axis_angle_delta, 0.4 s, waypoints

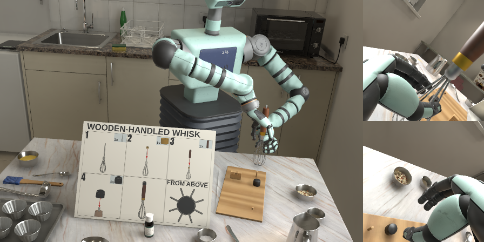R 547 -73 973, 0 0 -100, 94 34 0, 40, tips 12 13 104, 18 66 105, 3 66 105. L 461 13 882, 34 -94 -5, -94 -34 -5, 22, tips 13 -19 104, 17 -53 105, 3 -56 105. Base. Camera 1472 -874 1582, -81 42 -42, 44 90 5

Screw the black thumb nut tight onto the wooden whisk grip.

right position: 3.0 -1.7 -8.2; rotation: -0.46 -0.89 0.00 0.4; gripper: 4.0; thumb: 0.0 -0.1 0.0; middle: 0.0 0.0 0.0
left position: 0.0 0.0 0.0; gripper: 0.7; thumb: 0.2 -1.4 -0.3; index: 0.0 0.7 -0.2; middle: 0.0 0.6 -0.3
base: 0.0 0.0 0.0
